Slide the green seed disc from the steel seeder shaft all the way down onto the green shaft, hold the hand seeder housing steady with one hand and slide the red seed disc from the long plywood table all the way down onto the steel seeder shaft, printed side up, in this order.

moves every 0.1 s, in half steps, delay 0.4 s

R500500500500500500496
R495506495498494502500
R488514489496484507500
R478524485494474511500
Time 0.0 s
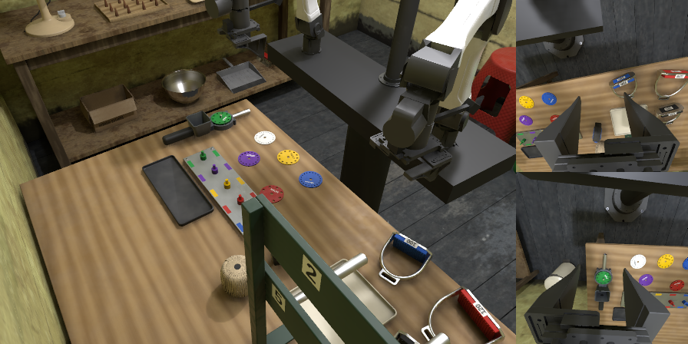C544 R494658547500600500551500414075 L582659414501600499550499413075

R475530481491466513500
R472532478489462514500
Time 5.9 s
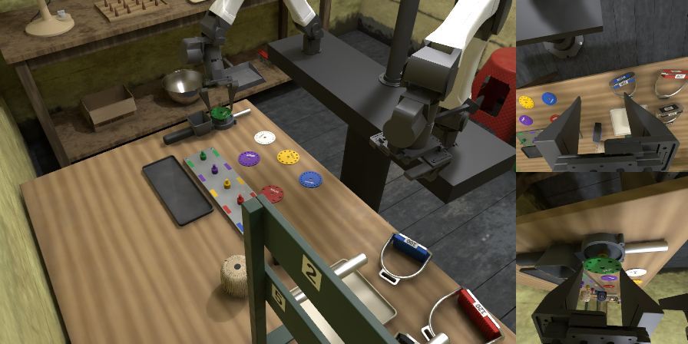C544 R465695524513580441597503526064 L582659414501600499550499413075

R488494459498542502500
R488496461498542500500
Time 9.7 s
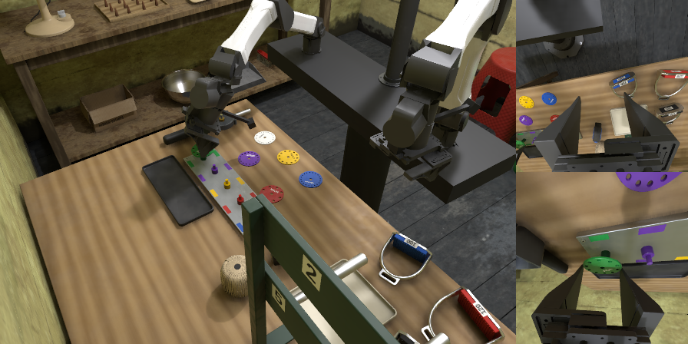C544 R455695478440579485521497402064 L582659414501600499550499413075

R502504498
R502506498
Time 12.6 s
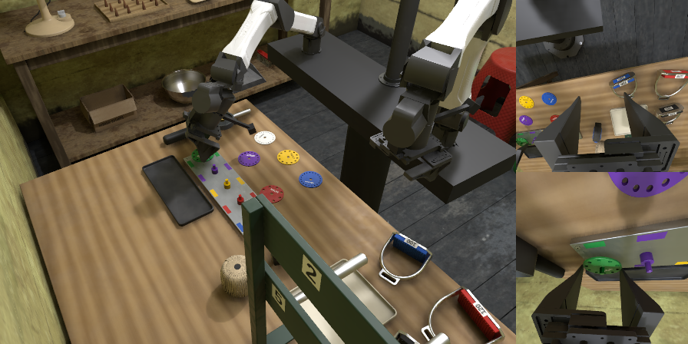C544 R454699478439578483521496402064 L582659414500600499550499413075

R499464504503498496500 L390546541483484525500
R483450523500492492500 L390546541481484525500
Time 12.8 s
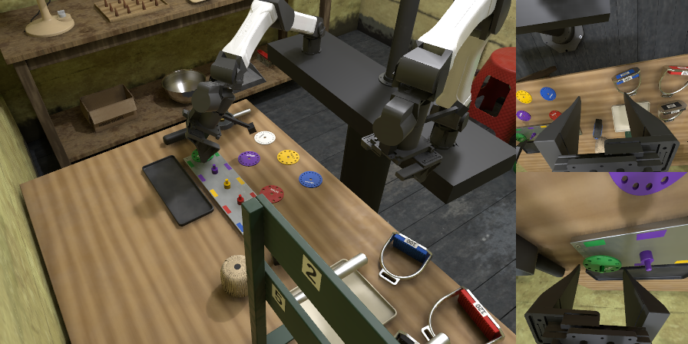C544 R454698478439578484521496402075 L573663417494600495554499416075

R463448541497484487480 L390548541481484523500
R441454559491476484500 L392554541481484523500
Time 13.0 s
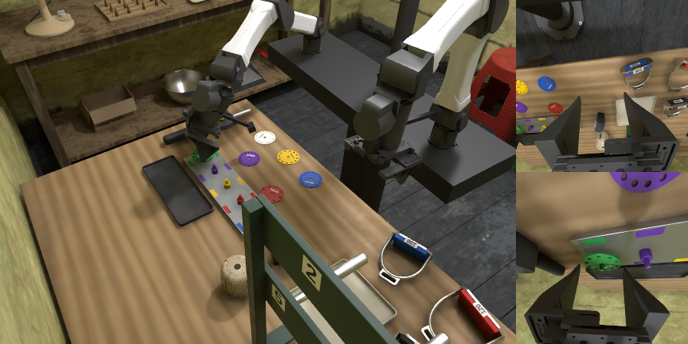C544 R454697478439578484521496402075 L565666419488599490558499418075

R430466572489472482500 L394556540482484521500
R430478576490470480500 L396554542480484520500
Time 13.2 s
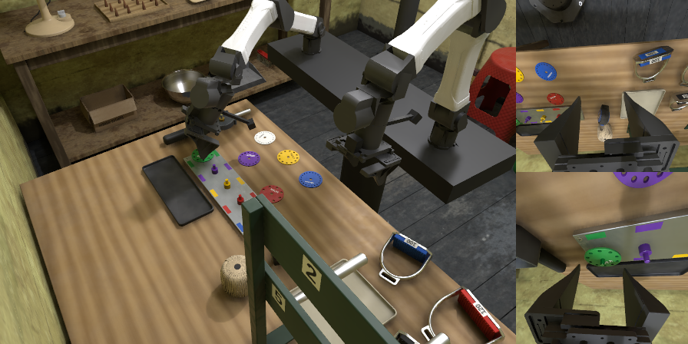C544 R454694478440579484522497402075 L555670423480597484562499421075

R432486572490470480500 L394552540478484520500
R437496569490472480500 L394550542478484520500
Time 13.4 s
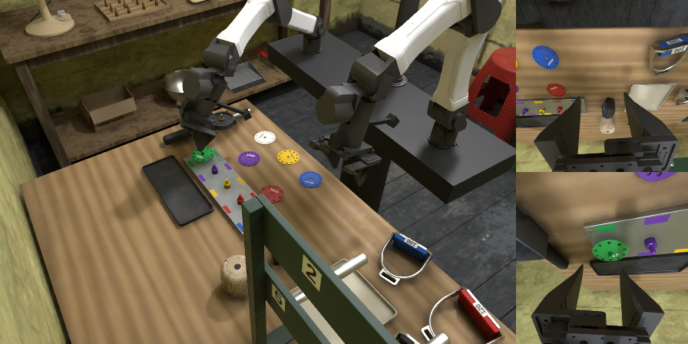C544 R450690483445581479528494404055 L544675427473593476566500425075

R442510564491476482500 L396552540478484518500
R460534545497484487500 L394552540478484518500
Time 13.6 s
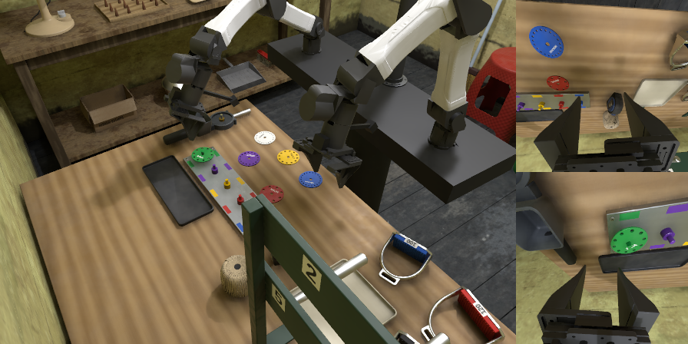C544 R441688492455584470538488408055 L531681431467588467571500430075

R483550525 L403556535478486516500
R500542510501498494500 L434562525485492511500
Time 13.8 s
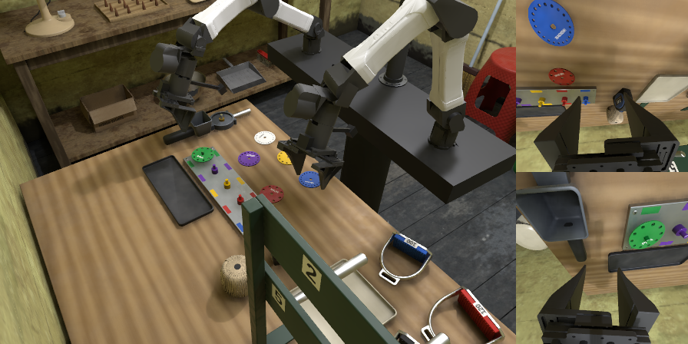C544 R437687497461585465544484412055 L524684434464585460574500433075

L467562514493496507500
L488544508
